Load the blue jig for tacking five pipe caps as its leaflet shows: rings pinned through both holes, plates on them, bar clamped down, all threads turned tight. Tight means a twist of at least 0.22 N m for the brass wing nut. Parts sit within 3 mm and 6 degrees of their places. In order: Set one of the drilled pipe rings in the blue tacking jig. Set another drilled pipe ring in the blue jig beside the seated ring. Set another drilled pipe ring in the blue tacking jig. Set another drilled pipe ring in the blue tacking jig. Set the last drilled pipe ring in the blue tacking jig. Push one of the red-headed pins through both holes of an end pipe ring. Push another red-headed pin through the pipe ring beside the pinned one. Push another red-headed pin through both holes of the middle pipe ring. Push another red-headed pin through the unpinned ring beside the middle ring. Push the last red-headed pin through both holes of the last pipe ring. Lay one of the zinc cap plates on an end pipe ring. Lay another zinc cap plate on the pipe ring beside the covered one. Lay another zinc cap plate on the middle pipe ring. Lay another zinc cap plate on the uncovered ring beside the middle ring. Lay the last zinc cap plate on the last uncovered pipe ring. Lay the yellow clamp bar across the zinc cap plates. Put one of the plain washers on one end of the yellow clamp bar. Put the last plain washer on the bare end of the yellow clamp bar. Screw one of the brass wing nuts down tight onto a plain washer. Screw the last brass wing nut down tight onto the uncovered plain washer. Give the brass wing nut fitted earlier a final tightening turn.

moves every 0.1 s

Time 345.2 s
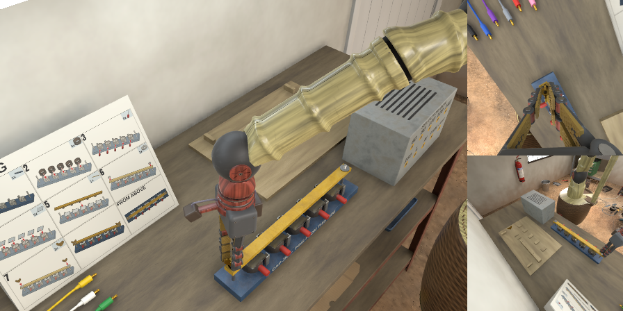C542 R502696391499600501466499594016e595574402

hold
hold
hold
hold
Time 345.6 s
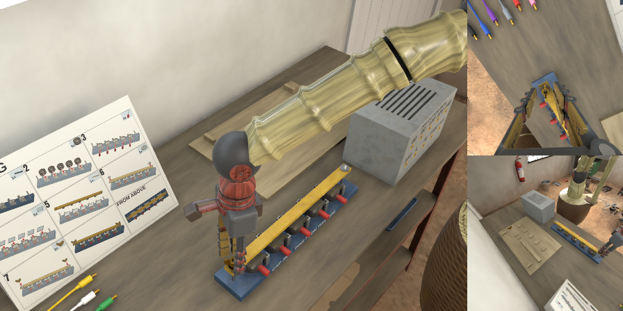C542 R502696391499600501466499594044e595574402

hold
R501498500500486500500
R501498500501464500500
R501498500501450500500
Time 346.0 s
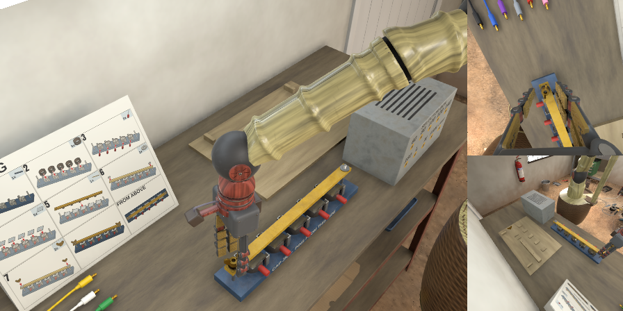C542 R502696392499600501445498583048e595574402

R502498499501445499500
R502498500501444499500
R502498500501443500500
R502498500501444500500
